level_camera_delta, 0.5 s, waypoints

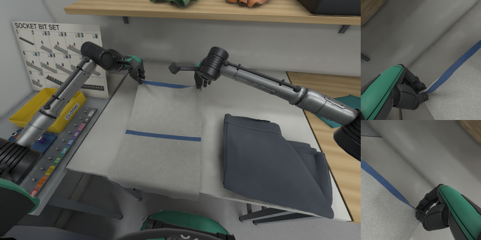R 64 381 469, 0 99 16, 0 -16 99, 0, tips 15 45 122, 19 58 125, 4 56 125, -12 51 122, -28 52 109. L -176 379 514, 5 99 15, -34 16 -93, 0, tips 17 -38 125, 22 -52 126, 5 -49 126, -12 -47 122, -28 -49 109. Base. Head 10 45. Camera 1286, -2 79 61, 100 2 0

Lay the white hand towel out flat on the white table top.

R526552590511501500500t505530483i501478491m501490495l500500500 L527552595510500497501t504458477i496524488m500513493r500500500l500500500 B500500500
